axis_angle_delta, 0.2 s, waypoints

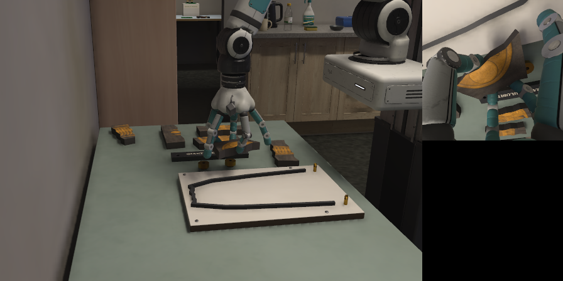R 466 80 933, 0 0 -100, 37 -93 0, 50, tips 0 -33 146, 89 -29 145, 20 27 146, -19 27 146, -89 -29 145. Base. Camera 691 1143 1332, -15 -93 -34, -99 16 1

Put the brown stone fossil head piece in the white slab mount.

position: 2.1 4.3 -0.2; rotation: 0.02 0.01 1.00 20.0; gripper: 3.6; thumb: 0.0 1.6 -0.7; index: 0.0 0.0 0.0; middle: -0.7 -1.4 -0.6; ring: 0.7 -1.3 -0.6; little: 0.0 0.0 0.0
base: 0.0 0.0 0.0
